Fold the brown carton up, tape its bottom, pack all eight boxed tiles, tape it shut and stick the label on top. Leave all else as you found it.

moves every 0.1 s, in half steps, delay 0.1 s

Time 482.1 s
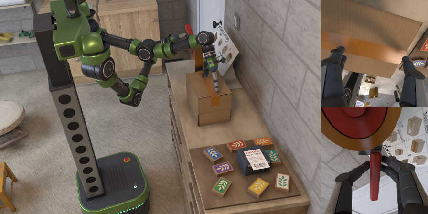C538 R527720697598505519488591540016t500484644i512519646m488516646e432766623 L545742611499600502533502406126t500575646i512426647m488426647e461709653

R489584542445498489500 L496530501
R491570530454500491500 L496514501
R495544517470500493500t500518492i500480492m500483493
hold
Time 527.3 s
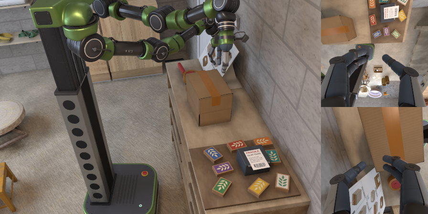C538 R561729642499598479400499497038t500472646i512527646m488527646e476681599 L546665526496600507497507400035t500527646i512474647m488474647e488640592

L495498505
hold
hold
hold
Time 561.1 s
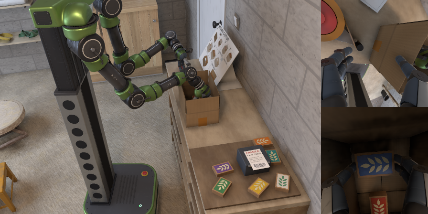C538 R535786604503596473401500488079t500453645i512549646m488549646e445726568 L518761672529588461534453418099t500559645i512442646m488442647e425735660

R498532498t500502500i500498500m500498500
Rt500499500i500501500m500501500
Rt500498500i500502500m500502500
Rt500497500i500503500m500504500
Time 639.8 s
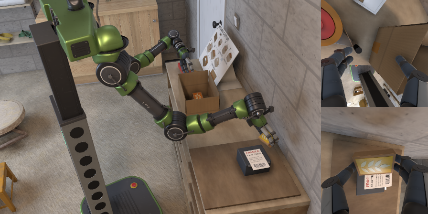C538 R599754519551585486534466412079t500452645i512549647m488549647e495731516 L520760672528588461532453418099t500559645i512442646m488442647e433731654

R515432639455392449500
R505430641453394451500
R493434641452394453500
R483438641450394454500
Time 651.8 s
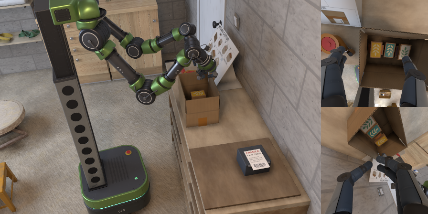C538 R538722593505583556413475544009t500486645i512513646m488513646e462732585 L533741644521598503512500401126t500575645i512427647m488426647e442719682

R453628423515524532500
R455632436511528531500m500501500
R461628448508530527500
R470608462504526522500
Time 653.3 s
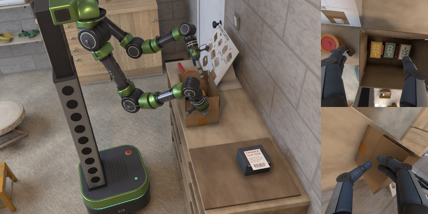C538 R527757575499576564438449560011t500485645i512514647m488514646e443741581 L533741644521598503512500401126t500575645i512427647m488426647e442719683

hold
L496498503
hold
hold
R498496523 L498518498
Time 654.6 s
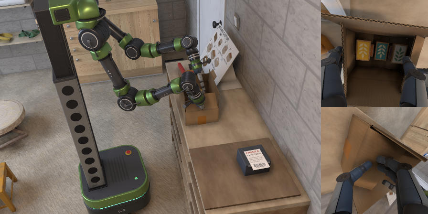C538 R525764597500577564438450560010t500486645i512513646m488514646e436745589 L535755632521598503512501401126t500575645i512423645m488421644e441719678

L504566440i500504501m500507503
Rt500496502m500499500 L502570461i500505502m500509504
R495502505t500495503 L500566476m500511505
R492480501t500494503 L498558488i500504502m500512505
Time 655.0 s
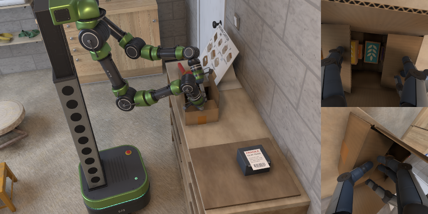C538 R524769600500577564438449560008t500489644i512514647m488514647e434746591 L536766622520598504512501401126t500575645i512426646m488420644e443715673

R488454498502502498500t500494503 L497552496i500501501m500512505
R483416495t500494502 L498536500i500499499m500512504
R475386494503504495500t500500499 Li500498499
R453376496505510491500t500502499
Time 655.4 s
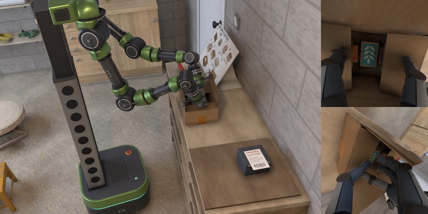C538 R522760600501576565438450560014t500482647i512514647m488514647e434746591 L536772621521598502511499401126t500576645i512427647m488427647e443715672

R427388498506516487500 Lt500499501
R397430503509522480500 Lt500498501m500504502
R382478507511524478500
R402536510509520482500 Lt500498501m500502501
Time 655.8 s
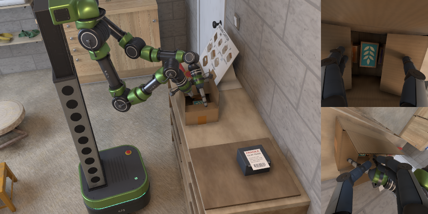C538 R510743600515573566440453565012t500485646i512514647m488514647e429747591 L536772621522598500511497401126t500576645i512426647m488430648e443715673

R444574507506512489500 Lm500502501
R507568507503506495500 Lm500501500
R556544507 Lm500500499
R587526510 Lt500498501m500499499
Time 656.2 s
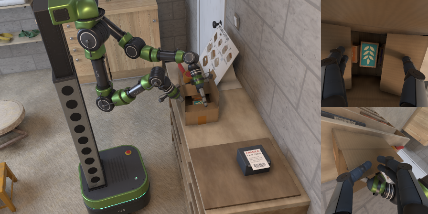C538 R503752601525570567442455568012t500485646i512514647m488514647e407749596 L536772621522598500511497401126t500576645i512426647m488430648e443715673

R595528511 L496512499
R587544512 L496492499m500498500
R573560510t500495501 L494462501m500498500
R550568506t500493502 L496418501m500497499
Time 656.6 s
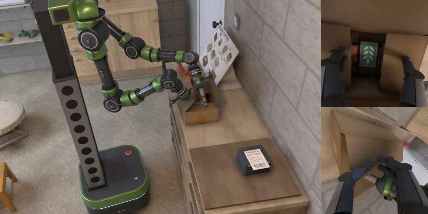C538 R517758603524570567442455568006t500490644i512514647m488514647e417749594 L536772621521598500512498401126t500574646i512426647m488429647e443715673

R527562506t500491503 L496380503
R511544504t500490504 L499360506500496502500t500501499
Rt500489504 L502364514499488504500
Rt500488504 L518398534496466511500
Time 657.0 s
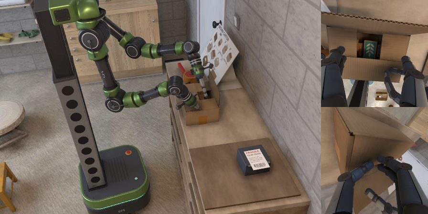C538 R522767603525570568442455568007t500490644i512514647m488514647e419749594 L536753621521598502513499401126t500574646i512426647m488426647e444714672

Rt500487504 L533436553493440517500
L547472573490418524500
Rt500486504 L551494579488412526500
Rt500485505 L543530566489426522500
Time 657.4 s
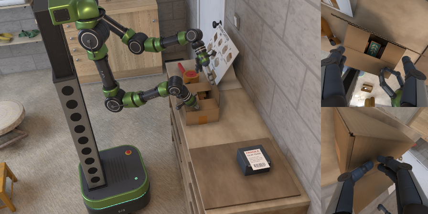C538 R522767603525570567442455568007t500490644i512514647m488514647e418749594 L541742630509600503546498411126t500575645i512426647m488426646e449708674

Rt500484505 L524560545492450515500
Rt500483505 L485564521497472507500
Rt500482505 L448550504
Rt500481505 L420536493
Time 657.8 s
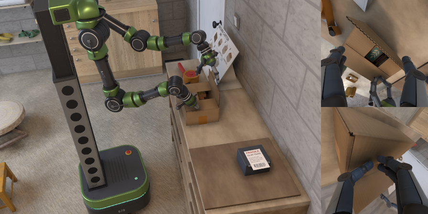C538 R522767603525570567442455568007t500489644i512514647m488514647e418749594 L544751637500600500570500429126t500575645i512426647m488426646e452706677

Rt500480505 L409534491
Rt500480506 L413552490t500499501
Rt500479506 L425570490
L446580493t500495503
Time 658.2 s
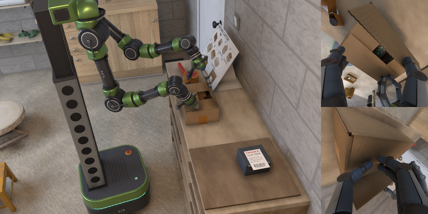C538 R522767603525569567442455568009t500487644i512514647m488514647e418749594 L531756636502600499572498430126t500580643i512426647m488426646e440720678

Rt500479505 L465578496t500493503
L484558499t500492503
Rt500479505 L494536499t500492503
L498518500503502504500t500493503
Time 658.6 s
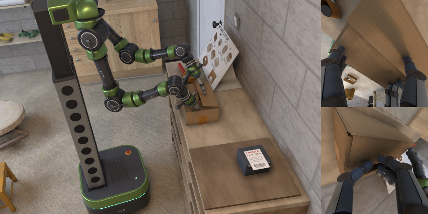C538 R522767603525569567442455568010t500487645i512514647m488514647e418749594 L525767635502600499571498429126t500577644i512426647m488426646e433727679

Rt500478505 Lt500493503
hold
Rt500477505 Lt500493503
R502502498 L498496502
R501482496 L498476502
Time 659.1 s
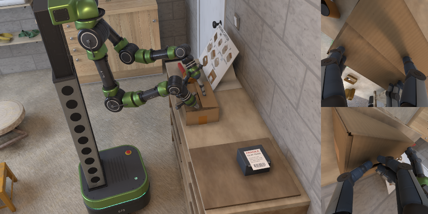C538 R522767603525569568442455568010t500487645i512514647m488514647e418749594 L525767635502600499571498429126t500576645i512426647m488426646e433727679

R503456491t500477504 L500450502t500493503
R500428490 L498424502
R498416488t500492501 L496414501
R496418490t500499500 L494420501t500497501
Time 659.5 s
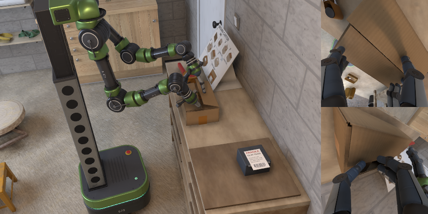C538 R523761602525570567442455568028t500468649i512514647m488514647e421748593 L525761635501600499571499429126t500572647i512426647m488426646e434726679

R499436506498494500500t500493498i500511500m500511500 L503432504503502504500t500499500
R509454529494486501500t500488496i500517500m500517500 L519438507507502507500t500501500
R522464561486474500500t500491496 L541428514510502511500t500504499
R533466592478464502500t500504498 L556408519514502514500t500505498
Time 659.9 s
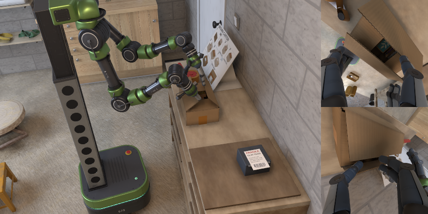C538 R523749603523571567440456567043t500461648i512521647m488521647e428747592 L526749635499600501570501429126t500570648i512426647m488426646e438722677

R536464620474456500500t500510499 L563384528514504514500
R533464638471454499500 L565368536516504514500
R523470650471454497500 L560358543514504510500
R514478658471454495500t500502500 L555354550511504506500
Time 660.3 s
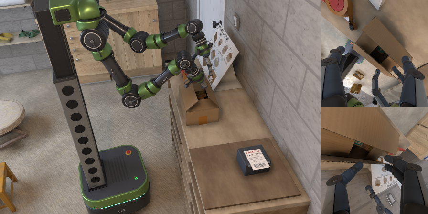C538 R529744620508580560426464557047t500466645i512531647m488530647e441743596 L536732639491599510568513428126t500575646i512426647m488426646e452703674

R504488659473456494500 L549354553508504501500
R496498659473460494500 L547354553508506497500
R489508658474462492500 L543356552505510493500
R481516657474462490500 L540360546504512489500
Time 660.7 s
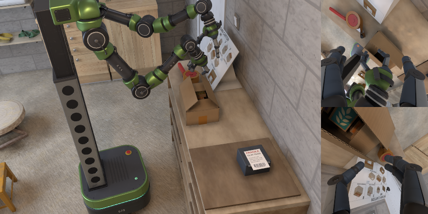C538 R531742646496589546412475541046t500468645i512531647m488531647e450738609 L546707648489598516566519427126t500575646i512426647m488426646e463681675

R475524654476462490500 L531376541504512489500
R468530653476464488500 L522400533505512491500
R462538650476464488500 L512432522503510493500
R458540649475464486500 L504464512
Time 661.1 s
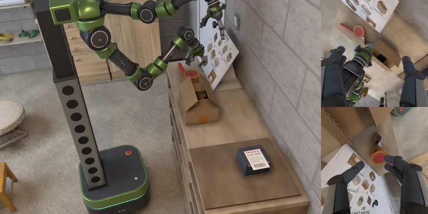C538 R528746672492595530404484524046t500468645i512531647m488531647e451735622 L553686655495598519562518423126t500575646i512426647m488426646e467662678

R455540647475462486500
R453538646477460485500 L498494502
R450532642477460485500
R449526636480460487500 L496498501
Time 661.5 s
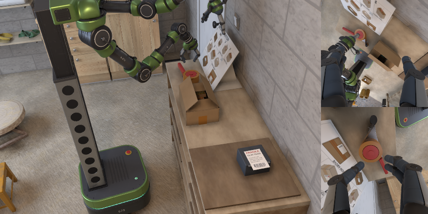C538 R521753697494599514400494503046t500468645i512531647m488531647e449731635 L554681656497598520560517422126t500575646i512426647m488426646e467658678

R453514621482466489500
R461506598487472492500
R472500565491482495500
R485498533495490497500
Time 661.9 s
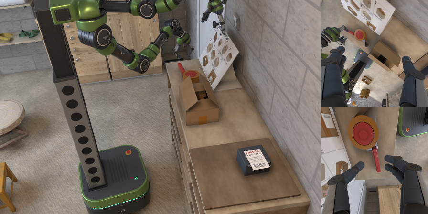C538 R514757718499600502402499483046t500468645i512531647m488531647e447724647 L554681656497598520560517422126t500575646i512426647m488426646e468658678

R494498511
hold
hold
hold
